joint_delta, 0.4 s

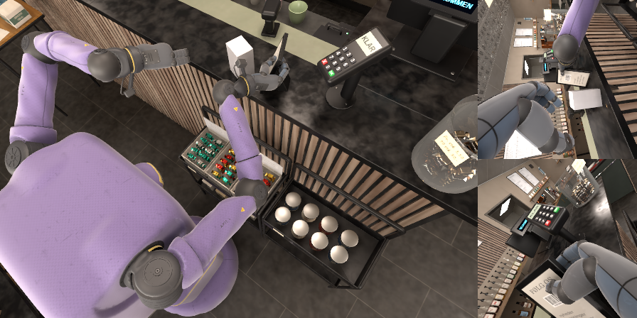R joints 74 9 -53 79 -10 -85 164, 710 -118 1235, 96 27 -7, 23 -91 -34, 6, tips 17 26 105, 26 47 106, 7 47 106. L joints 119 35 -82 118 54 -79 18, 509 101 1311, 71 35 -62, -55 82 -16, 50, tips 16 -8 106, 26 -73 107, 7 -73 107. Torso joints 390. Camera 189 -451 1889, 27 32 -91, 61 -79 -10

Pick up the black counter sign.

R500500500500499500501510t500494499i500506499m500506499 L500500500501499500500501t500500500i500500500m500500500
